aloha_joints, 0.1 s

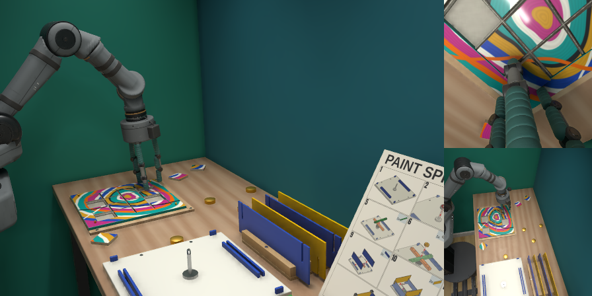R joints -56 49 35 103 -13 43 87, 546 176 33, 9 0 -100, -100 0 -9, 57. Torso joints 682. Base. Camera 138 -1195 522, 42 87 -27, 89 -45 -5
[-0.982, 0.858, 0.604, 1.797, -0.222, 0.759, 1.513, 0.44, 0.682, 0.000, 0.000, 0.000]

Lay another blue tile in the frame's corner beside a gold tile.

[-0.983, 0.859, 0.605, 1.799, -0.220, 0.754, 1.513, 0.43, 0.682, 0.000, 0.000, 0.000]
